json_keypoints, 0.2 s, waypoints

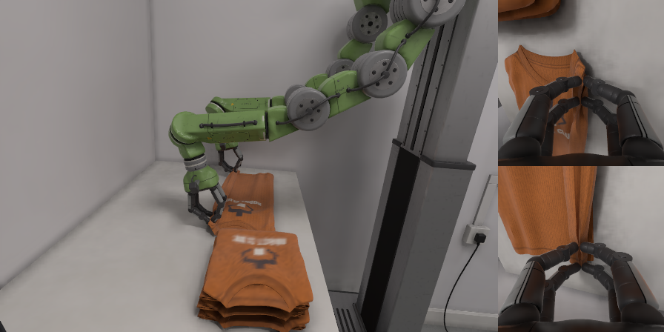R 511 -226 29, -29 0 -96, 96 0 -29, 0, tips 18 -10 144, 18 6 143, -18 8 143, -18 -8 144. L 526 186 29, -29 0 -96, 96 0 -29, 0, tips 19 9 144, 18 -6 143, -18 -8 143, -18 7 143. Base. Camera 406 918 435, 3 -95 -32, -100 -6 7
{"right": {"points": [545.5, -225.9, 143.9, 501.2, -226.1, 32.0, 520.6, -226.1, 26.1], "thumb": [18.1, -9.9, 144.2], "index": [18.4, 6.4, 142.9], "middle": [-18.4, 7.8, 143.4], "ring": [-18.4, -8.3, 143.8]}, "left": {"points": [560.9, 186.0, 143.6, 535.3, 185.7, 25.9, 516.1, 185.7, 31.8], "thumb": [18.5, 9.0, 143.5], "index": [18.4, -6.3, 142.8], "middle": [-18.4, -7.6, 143.2], "ring": [-18.4, 7.4, 143.2]}, "base": [0.0, 0.0, 0.000]}

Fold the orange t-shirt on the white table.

{"right": {"points": [545.8, -226.1, 140.5, 501.3, -226.1, 28.6, 520.4, -226.2, 22.8], "thumb": [18.2, 15.7, 128.8], "index": [18.4, -26.4, 119.9], "middle": [-18.4, -26.7, 119.2], "ring": [-18.4, 27.0, 119.2]}, "left": {"points": [560.7, 186.7, 140.7, 535.2, 186.6, 23.0, 516.1, 186.5, 28.9], "thumb": [18.5, -14.0, 129.5], "index": [18.4, 26.6, 120.3], "middle": [-18.4, 26.9, 119.3], "ring": [-18.4, -27.0, 120.0]}}
